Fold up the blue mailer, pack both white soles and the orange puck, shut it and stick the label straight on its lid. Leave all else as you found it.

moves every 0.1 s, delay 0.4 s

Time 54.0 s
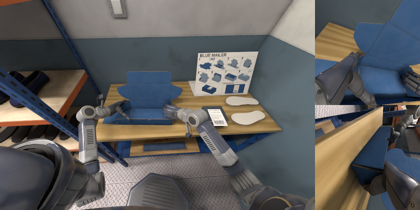C550 R520637353509567574400507506012t513534624i521562625m504560624r488558622l472558609e582622256 L456629350585552498514474405096t512532610i522372608m504369608r487369604l469376584e432629256

L507509498515501509500t511507496i500499500
L513506498510501512500t511507496
R505522503 L510503499505500509500t508505497
hold
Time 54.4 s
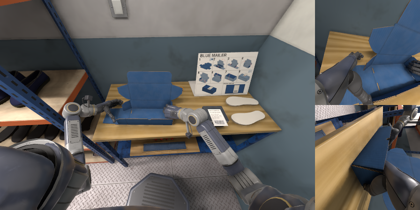C550 R521637353510569572400508506013t512533624i521562625m503560625r487558621l472558609e583621257 L441632349580560490498487401096t502528611i521371607m504369608r487369604l469376584e422625260

L504500502500500501500t506501500
hold
Lt506501500
R505523503 Lt507500500
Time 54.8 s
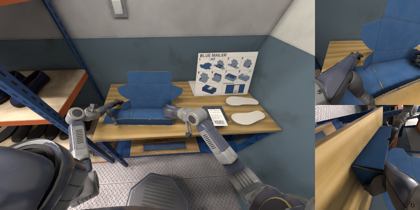C550 R521638353510570571401508506013t512533624i521562625m503560625r487558622l472558609e583621258 L443635348571571500497503400096t511536606i521370607m504369608r487369604l469376584e430628256

R505526503
R505528503
Lt506500500
R505528503 Lt506500500
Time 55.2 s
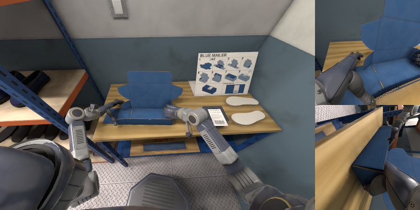C550 R521638353510570571400508506013t512533624i521562625m503560625r487558622l472558609e584621258 L443635348570571500496503400096t512537606i521370607m504369608r487369604l469376584e430628256

hold
hold
R504529504
R504530504
